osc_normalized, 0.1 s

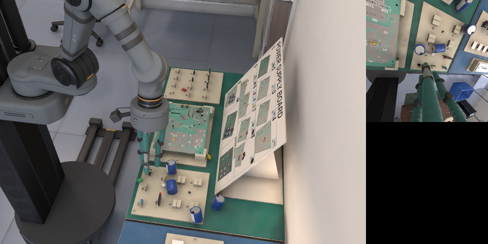R 457 -199 868, -2 -25 -97, 84 -53 12, 33. Base. Camera 655 -861 1775, -10 67 -73, 99 15 0

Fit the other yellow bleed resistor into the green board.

[0.000, 0.003, -0.054, 0.000, 0.000, 0.000, 0.49, 0.000, 0.000, 0.000]
